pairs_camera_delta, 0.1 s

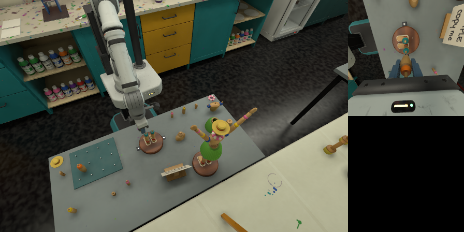R -159 62 871, -1 57 82, 45 74 -50, 28. Base. Camera 1662, 1 -57 -82

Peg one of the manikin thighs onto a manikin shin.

position x=+8 y=+0 z=+4 rotation rx=-0.3 ry=+0.3 rz=-0.2 grip=-28 | base forward=+0 left=+0 turn_left=+0.0
